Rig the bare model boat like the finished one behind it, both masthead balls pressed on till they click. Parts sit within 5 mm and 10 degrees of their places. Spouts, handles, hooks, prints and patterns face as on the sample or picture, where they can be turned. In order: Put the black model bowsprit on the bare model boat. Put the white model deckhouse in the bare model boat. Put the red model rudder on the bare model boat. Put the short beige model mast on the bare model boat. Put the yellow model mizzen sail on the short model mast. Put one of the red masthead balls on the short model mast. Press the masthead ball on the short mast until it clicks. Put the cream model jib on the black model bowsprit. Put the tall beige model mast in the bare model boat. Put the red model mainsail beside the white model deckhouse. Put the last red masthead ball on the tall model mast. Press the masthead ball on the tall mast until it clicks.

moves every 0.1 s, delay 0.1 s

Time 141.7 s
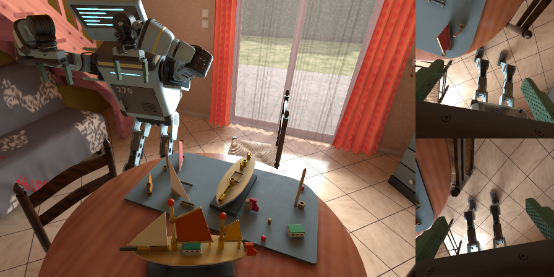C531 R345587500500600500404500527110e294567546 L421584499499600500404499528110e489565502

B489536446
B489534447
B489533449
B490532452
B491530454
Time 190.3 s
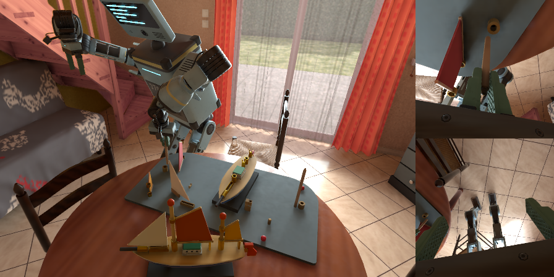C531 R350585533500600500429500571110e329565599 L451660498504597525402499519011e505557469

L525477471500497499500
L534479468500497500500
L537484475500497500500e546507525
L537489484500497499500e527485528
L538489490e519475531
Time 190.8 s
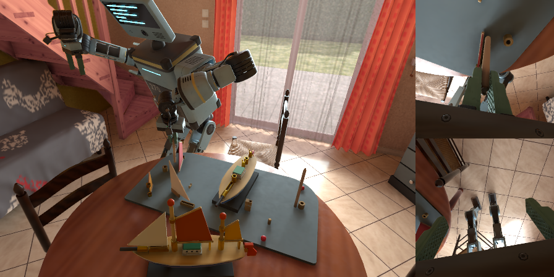C531 R350585533500600500429500571110e329565599 L462649485502597526401498515011e531561478

L542489495500497499500e520475536
L547490500500496499500e521475542
L552491505500496499500e519475547
L556491509500496499500e517476551
L557491510499496499500e514479553
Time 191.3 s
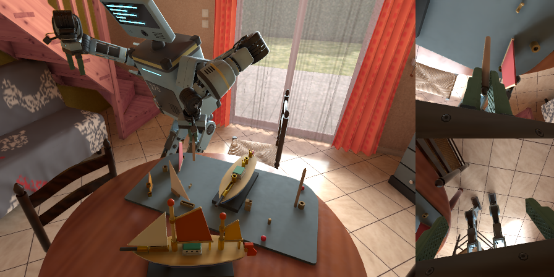C531 R350585533500600500429500571110e329565599 L484644481501597526400499510011e543548499

L557492510499496499500e518491552
L558493509500497499500e522504551
L560493506500497499500e520510547
L559493503501496499500e517514540
L556493500500496499500e511511531
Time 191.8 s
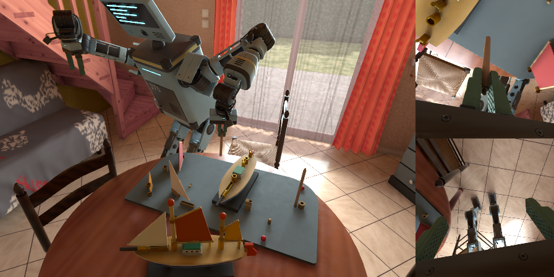C531 R350585533500600500429500571110e329565599 L515639485499597525400499503011e555546526

L549495498e505505519
L541496496500498498500e502502510
L529499496
L520501497500499499500
L511501498
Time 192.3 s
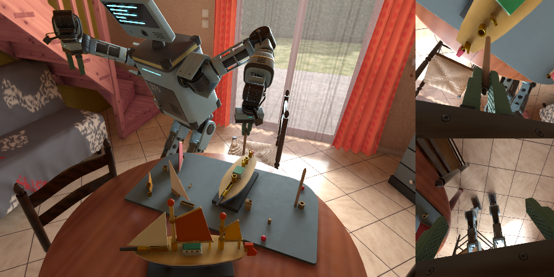C531 R350585533500600500429500571110e329565599 L542637483499597526400500497011e559549536

hold
hold
hold
L500500500
L500502500
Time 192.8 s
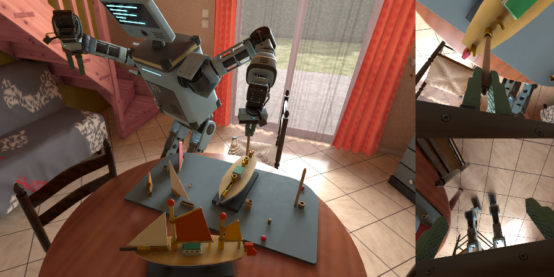C531 R350585533500600500429500571110e329565599 L545637482499597525400500497011e559550536

L500506501
L500509501
L500510501
L500511500
L500512500
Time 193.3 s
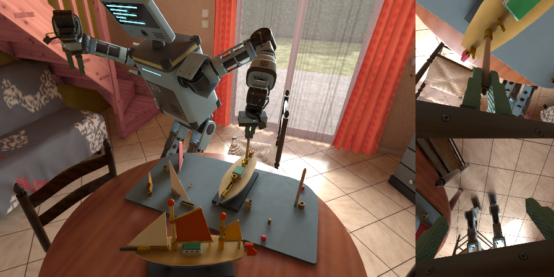C531 R350585533500600500429500571110e329565599 L545641483499597526400500497011e560551535

L500513500
L500515500
L500516500
L500514500
L500509500
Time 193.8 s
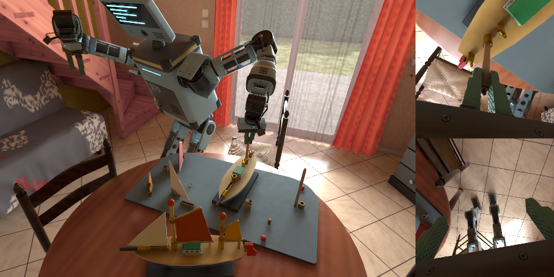C531 R350585533500600500429500571110e329565599 L545648483499597525400500497011e561553532

L500503500
L500501500
hold
hold
hold
L500501500500500500517
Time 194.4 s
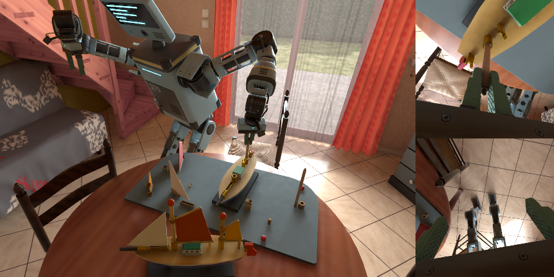C531 R350585533500600500429500571110e329565599 L545649483499597526400500497011e561553532

hold
hold
L500499500
L500497499
L500492498
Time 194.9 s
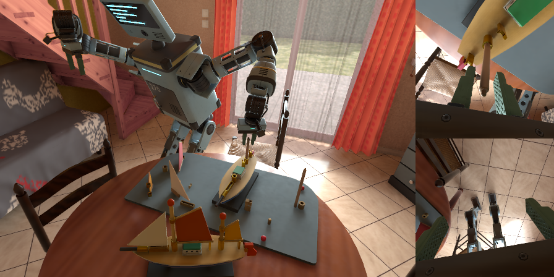C531 R350585533500600500429500571110e329565599 L545649483499597526400500497028e561553532

L501485496
L501476494
L497471493
L487473492
L476478490500500501513
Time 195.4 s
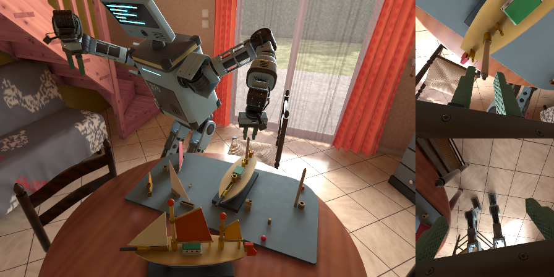C531 R350585533500600500429500571110e329565599 L545641481499597525400500497028e559550534

L463485486
L452491483e497500473
L446496480e496504464
L445500479e493506459
L444503480500500500500e491509455
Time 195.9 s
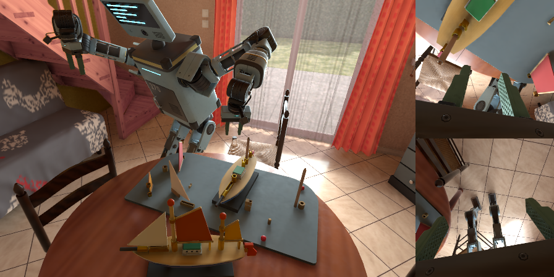C531 R350585534500600500429500571110e329565599 L526632474499597525400499497041e556549523

L443503480e490514453
L444504479
L445506479
L448506481
L452506482
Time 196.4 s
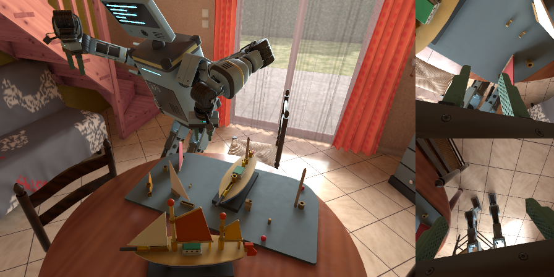C531 R350585533500600500429500571110e329565599 L492633464499597526400500497041e549557497

L463506486e487538465
L474505490e492536476
L480503492
L482503493
L482504493e487503487
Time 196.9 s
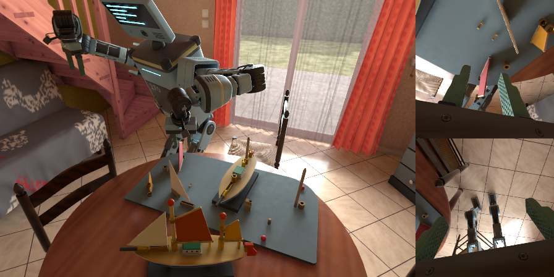C531 R350585533500600500429500571110e329565599 L474636458499597526400500496041e541575480

L480505493e482489488
L474508491
L467513488
L463516487
L459524485
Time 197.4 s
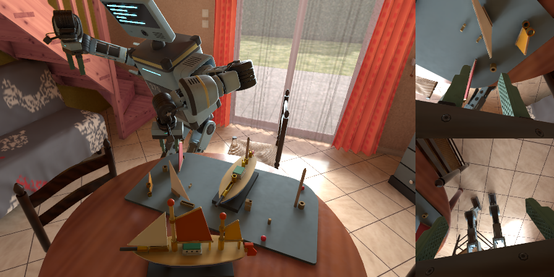C531 R350585533500600500429500571110e329565599 L461640453499597526400500496041e528567473

L458533484
L463541486
L472545489
L483542493
L491536496
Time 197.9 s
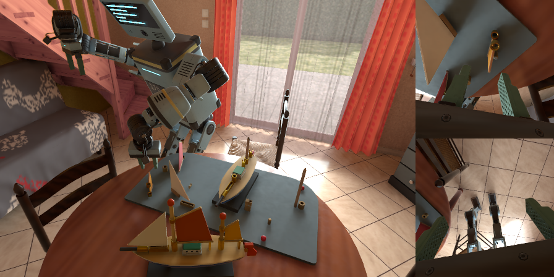C531 R350585533500600500429500571110e329565599 L441658447499597526400500496041e501567464

L496526498
L499517499
L500508499
hold
hold
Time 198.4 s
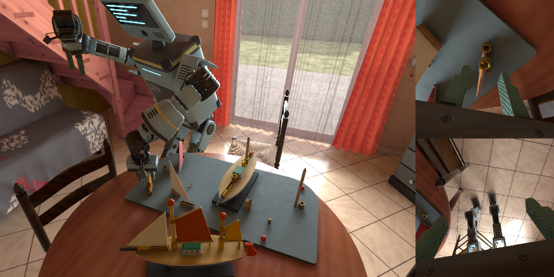C531 R350585533500600500429500571110e329565599 L438671446499597525400500496041e494573461

L501506501
L501512502
L501517503
L500519504
L500517504
